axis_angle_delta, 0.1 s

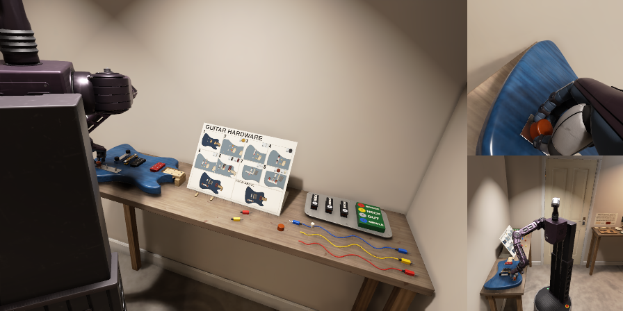R 506 -42 71, 1 0 -100, 76 -64 1, 13, tips 7 26 104, 20 49 104, 4 54 105, -8 36 47, -19 35 43. Base. Camera -667 -206 657, 83 -35 -44, -36 -93 7

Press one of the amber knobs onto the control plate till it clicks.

position: -0.2 -0.3 0.3; rotation: 0.15 0.91 -0.38 0.6; gripper: 0.0; thumb: 0.7 1.6 -0.5; index: -0.1 -0.5 -0.2; middle: 0.1 -1.0 -0.2; ring: 0.0 0.0 0.0; little: 0.0 0.0 0.0
base: 0.0 0.0 0.0
